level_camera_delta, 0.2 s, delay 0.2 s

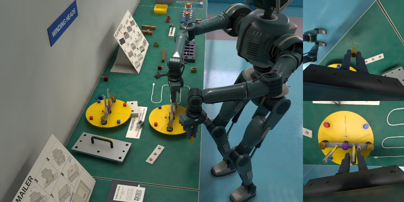R 111 987 1326, 0 100 0, -10 0 100, 20. L 177 988 1057, 0 100 -1, -92 0 -39, 16. Base. Camera 1135, 0 60 80, 100 0 0

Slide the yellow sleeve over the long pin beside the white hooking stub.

R500500500500430500481 L500500500500500500497 B500500500
